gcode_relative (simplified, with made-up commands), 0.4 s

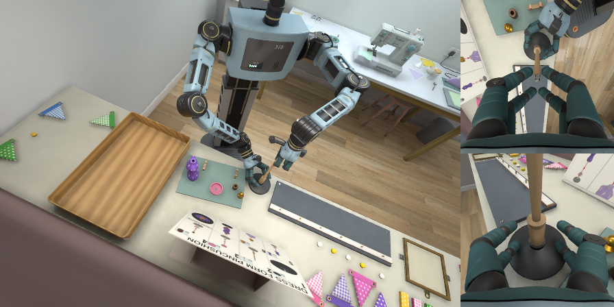R 511 8 42, 79 44 -43, 49 -87 0, 59, tips 19 -38 131, 19 37 131, -19 38 131, -19 -37 131. L 522 27 247, 0 0 -100, -86 51 0, 12, tips 19 14 131, 19 -14 132, -19 -8 130, -19 10 130. Base. Camera 865 -350 937, -49 21 -85, 14 98 16

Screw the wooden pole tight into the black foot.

T2 G91 G1 X-14.5 Y-0.9 Z0.0 A0.0 B-0.2 C46.1 S18.3
T2 M100 (thumb) -0.1 0.6 -0.2
T2 M100 (index) 0.0 0.1 -0.1
T2 M100 (middle) 0.0 -3.5 0.0
T2 M100 (ring) 0.0 3.4 1.0
